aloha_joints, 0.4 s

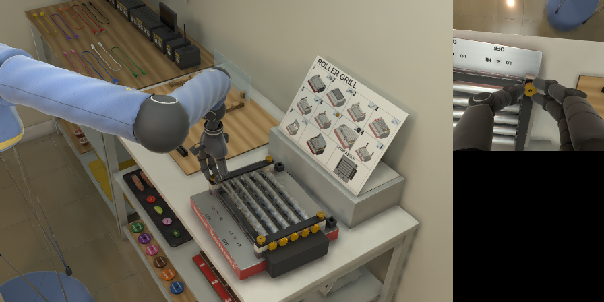R joints 96 70 -115 112 -71 -5 46, 617 -513 1018, 1 0 -100, 10 99 0, 12, tips 0 -18 175, 15 16 176, -15 16 176. Torso joints 905. Base. Camera -150 -1535 2160, 48 61 -63, 78 -62 0
[1.682, 1.227, -2.010, 1.946, -1.242, -0.093, 0.797, 0.08, 0.000, -0.018, 0.175, 0.015, 0.016, 0.176, -0.015, 0.016, 0.176, 0.905, 0.000, 0.000, 0.000]

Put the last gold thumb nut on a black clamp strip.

[1.650, 1.232, -1.973, 1.949, -1.255, -0.103, 1.579, 0.00, 0.000, 0.002, 0.166, 0.015, 0.001, 0.170, -0.015, 0.004, 0.171, 0.904, 0.000, 0.000, 0.000]
